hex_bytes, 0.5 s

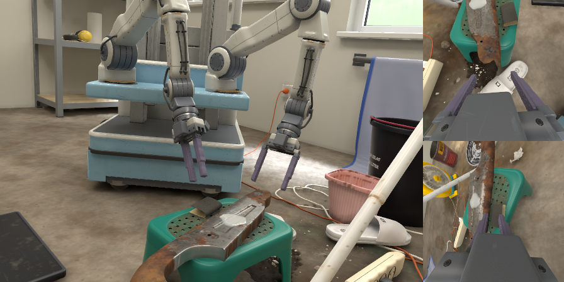R -9 284 799, 28 77 -58, -70 57 43, 24. L 191 329 917, -33 82 -47, -83 -1 56, 80. Camera 512, 2 24 97, 100 -9 0

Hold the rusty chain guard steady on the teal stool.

7CB8BA8AE99985D852B3287A7F1882800800800000
